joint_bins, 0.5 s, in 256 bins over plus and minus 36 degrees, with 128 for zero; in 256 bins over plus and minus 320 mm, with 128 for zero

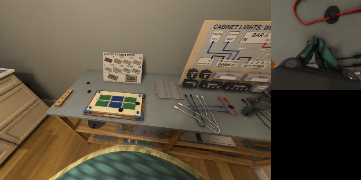R joints 121 60 35 77 -68 -67 -67, 771 -662 22, 0 0 -100, 95 -32 0, 8. Torso joints 624. Base. Camera 129 25 618, 69 23 -68, 32 -95 0

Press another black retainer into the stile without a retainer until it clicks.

139 128 126 132 128 121 131 0 128 128 128 128
